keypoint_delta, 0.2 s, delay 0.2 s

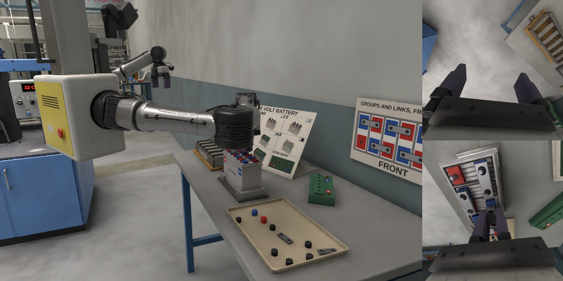R 125 312 994, 0 100 -1, 95 0 31, 16. L -281 110 1538, 0 100 0, 74 0 -68, 94. Base. Camera 477, -1 27 96, 100 3 0

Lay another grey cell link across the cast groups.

R500512500486501496514501506 L500500500 B500500500
